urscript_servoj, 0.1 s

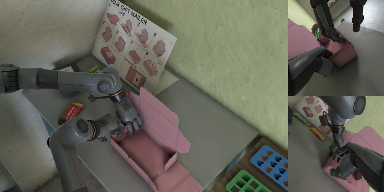R joints 16 14 -58 117 -18 -89 57, 460 38 99, 14 1 -99, 99 8 14, 30, tips 17 24 123, 26 70 125, 6 70 124, -15 70 121. L joints 44 40 -51 90 85 -62 -47, 557 57 27, 0 0 -100, -2 100 0, 4, tips 17 -49 120, 26 -69 124, 6 -71 123, -15 -71 120. Torso joints 668. Base. Camera 138 -507 1024, 44 49 -75, 74 -68 0
servoj([0.2823, 0.2403, -1.0081, 2.0406, -0.3079, -1.5602, 1.0011]) # right
rq_move(176) # right
set_thumb([0.017, 0.024, 0.123]) # right
set_index([0.026, 0.070, 0.125]) # right
set_middle([0.006, 0.070, 0.124]) # right
set_ring([-0.015, 0.070, 0.121]) # right
servoj([0.7592, 0.7008, -0.8914, 1.5774, 1.4777, -1.0904, -0.8211]) # left
rq_move(244) # left
set_thumb([0.017, -0.049, 0.120]) # left
set_index([0.026, -0.069, 0.124]) # left
set_middle([0.006, -0.071, 0.123]) # left
set_ring([-0.015, -0.071, 0.120]) # left
set_torso([0.668])
set_base([0.000, 0.000, 0.0000])

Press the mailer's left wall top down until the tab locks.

servoj([0.2782, 0.2546, -0.9995, 2.0254, -0.3045, -1.5275, 1.0044]) # right
servoj([0.7571, 0.6898, -0.9020, 1.5599, 1.4717, -1.0867, -0.8255]) # left
rq_move(255) # left
set_thumb([0.020, -0.063, 0.113]) # left
set_index([0.025, -0.059, 0.121]) # left
set_middle([0.006, -0.065, 0.121]) # left
set_ring([-0.015, -0.068, 0.120]) # left
set_base([0.000, 0.000, -0.0001])
